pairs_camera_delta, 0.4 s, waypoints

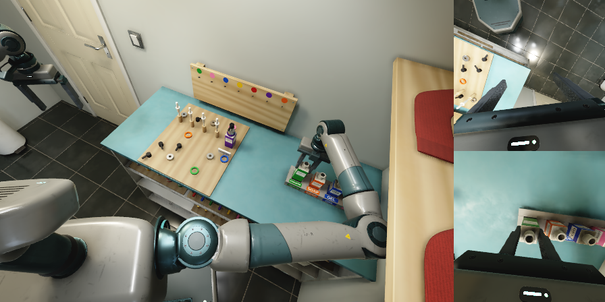R 344 75 903, -4 57 82, 89 39 -22, 45. L -658 -179 803, -4 57 82, -99 7 -9, 128. Base. Camera 894, 4 -56 -82

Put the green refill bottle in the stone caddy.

R: position x=+0 y=+7 z=+10 rotation rx=+0.0 ry=+0.1 rz=+0.1 grip=-6 | L: position x=+0 y=+0 z=+0 rotation rx=+0.1 ry=+0.0 rz=+0.0 | base forward=+0 left=+0 turn_left=+0.0
